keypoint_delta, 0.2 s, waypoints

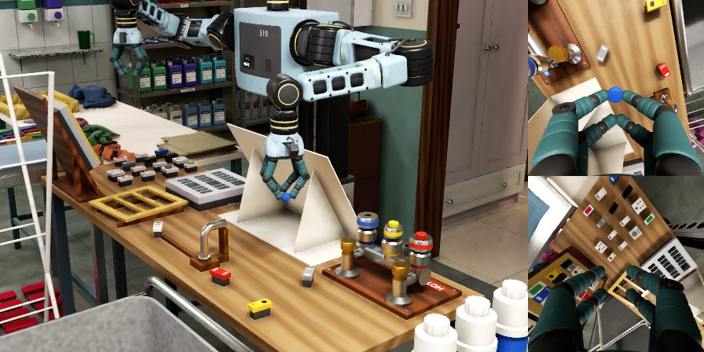R -415 330 2089, 1 100 0, 99 -1 -16, 27, tips 19 -22 131, 19 22 131, -19 22 131, -19 -22 131. L 40 487 1409, -1 100 1, -98 0 -22, 15, tips 18 15 130, 19 -16 130, -19 -5 127, -19 7 128. Base. Camera 684, 0 31 95, 100 1 0

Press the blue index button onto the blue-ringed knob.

R500500500500499500500499500t500500500i500500500m500500500r500500500 L553486459516501500486501500t500491496i500515494m500506497r500494497 B500500500
